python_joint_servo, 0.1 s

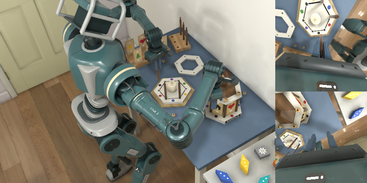R joints 108 89 -94 118 -83 102 -126, 340 -412 242, 0 0 -100, -42 -91 0, 36. L joints 87 11 -86 113 -91 95 18, 316 -26 181, 0 1 -100, -99 -11 0, 10. Torso joints 405. Base. Camera -323 -1111 1413, 28 61 -74, 84 -53 -12
right.servo_j([1.882, 1.552, -1.646, 2.055, -1.456, 1.775, -2.195])
right.gripper.move(0.036)
left.servo_j([1.515, 0.194, -1.495, 1.973, -1.592, 1.658, 0.315])
left.gripper.move(0.010)
torso.move(0.405)
base.move(0.000, 0.000, 0.000)

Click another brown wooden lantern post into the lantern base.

left.servo_j([1.455, 0.151, -1.562, 1.970, -1.676, 1.605, 0.347])
left.gripper.move(0.000)
